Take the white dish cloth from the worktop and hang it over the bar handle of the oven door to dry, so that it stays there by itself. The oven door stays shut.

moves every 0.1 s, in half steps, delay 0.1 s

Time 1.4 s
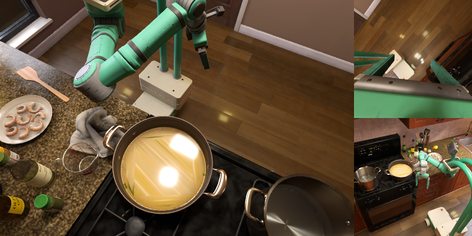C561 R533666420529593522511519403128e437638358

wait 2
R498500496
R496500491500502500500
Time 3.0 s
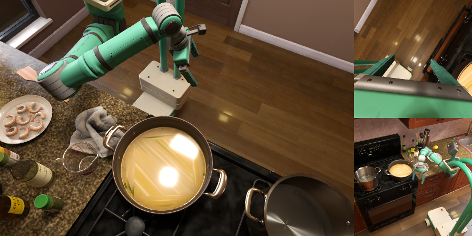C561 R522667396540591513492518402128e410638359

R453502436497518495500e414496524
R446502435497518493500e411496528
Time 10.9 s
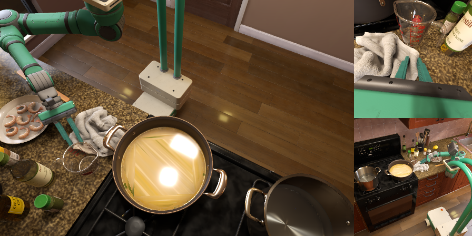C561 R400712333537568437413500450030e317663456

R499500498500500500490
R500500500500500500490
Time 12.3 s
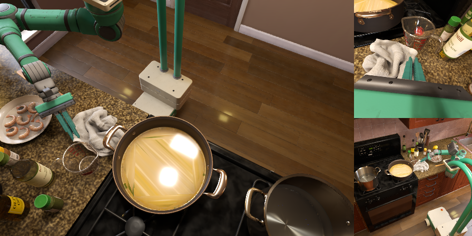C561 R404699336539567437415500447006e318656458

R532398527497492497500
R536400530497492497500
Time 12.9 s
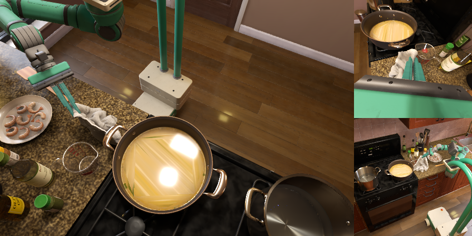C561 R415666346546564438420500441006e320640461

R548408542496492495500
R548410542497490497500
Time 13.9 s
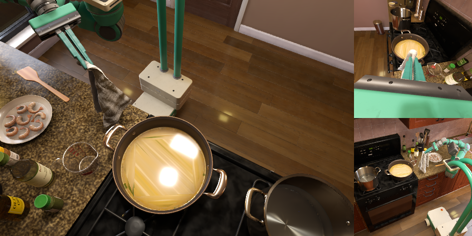C561 R435626364555559441427500432006e326622460

R500500500
hold
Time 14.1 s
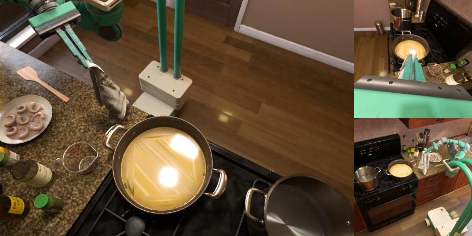C561 R436626364555559441427500432006e326622460

hold
hold
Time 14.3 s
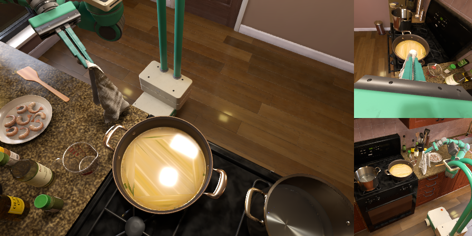C561 R436626364555559441427500432006e325623460

hold
R521500503500498500500
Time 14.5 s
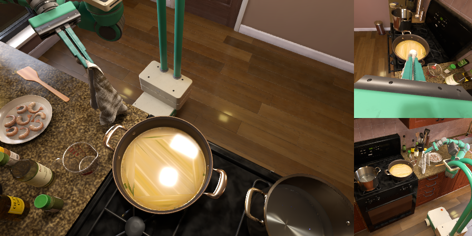C561 R436626364555559441427500432006e325623460

R547500507500494500500
R576500511500492500500
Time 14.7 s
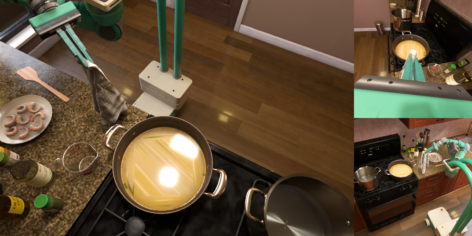C561 R437626364556559441427500431006e326622459

R594500514500492500500e528452447
R609500516500490500500e528468408
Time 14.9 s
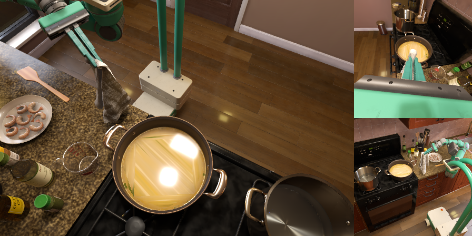C561 R445626366557559443429500430006e328617456

R610500515500488500500e531486376
R610500515500490500500e541492360
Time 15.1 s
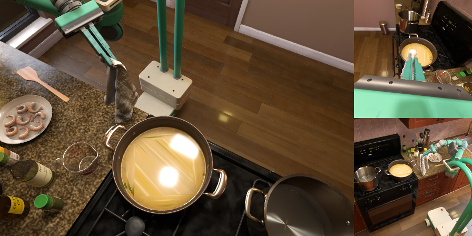C561 R456626367558559444431500427006e332613447

R611500517499490498500e555492358
R611502512498490501500e569492358
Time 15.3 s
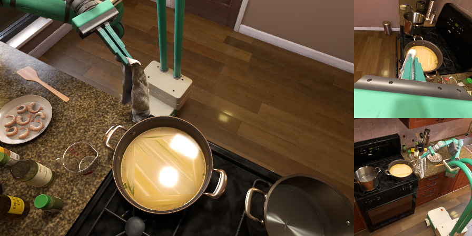C561 R468626369560559447434500425006e336611433

R612506508496492502500e585490359
R611512502497494503500e601492365
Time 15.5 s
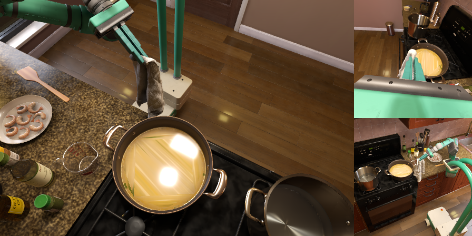C561 R480626371562559448436499423006e343610418

R607516499495496504500e614496370
R608520494494498507490e628502377
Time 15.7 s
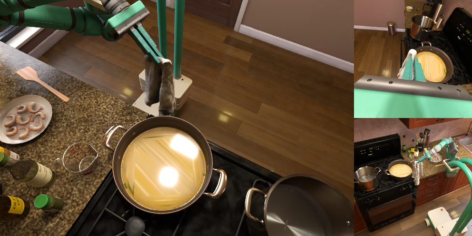C561 R492627371562560449438497422006e354609403

R606524491493500508500e639506387
R603528485492502510500e647514399
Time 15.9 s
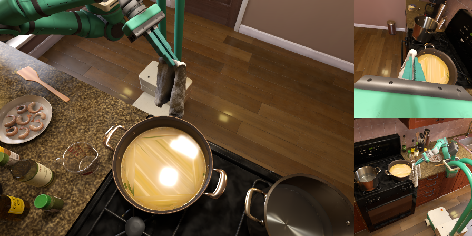C561 R504630370561560448439494421006e368609390

R601530480492504512500e655524411
R598534474491506513500e658532423
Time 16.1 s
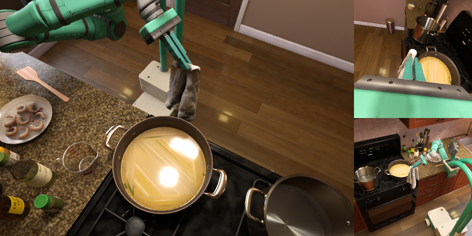C561 R515633369558561446438490422005e384610379

R597538471489508514500e659542435
R593542468487510515500e661552448
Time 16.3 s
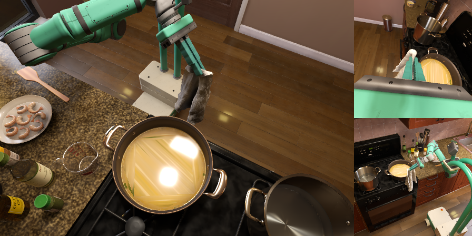C561 R526636366554563443437485424005e401614370

R591544464486510517500e649540469
R588546462486510517500e627510494
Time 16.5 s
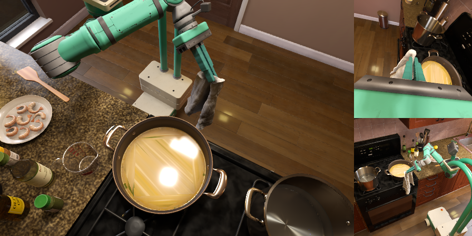C561 R536641363548563439435479427005e418620364

R586546458486510517500e611492511
R581546451486512517500e604492516
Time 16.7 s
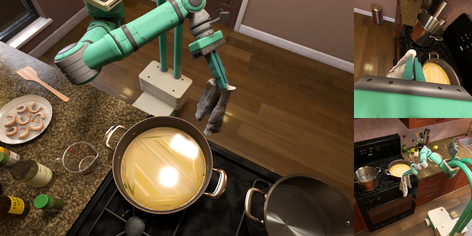C561 R546646359541563435434471430005e432622363

R579548446486512517500e601500517
R571548439484510518500e594508518
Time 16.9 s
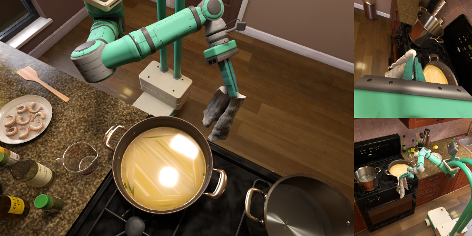C561 R555651354534563430433464435005e443621365

R563550431484510518500
R551552424486510517500
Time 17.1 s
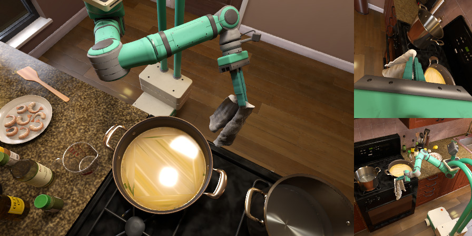C561 R563657348527561426434456440005e454622367

R537550419488510517500
R523544421490510516500
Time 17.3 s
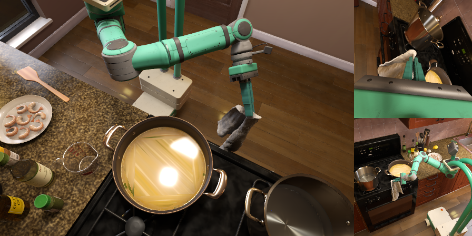C561 R570662340520559422434449445005e463624369

R516540429491508513500
R512532440492506510500
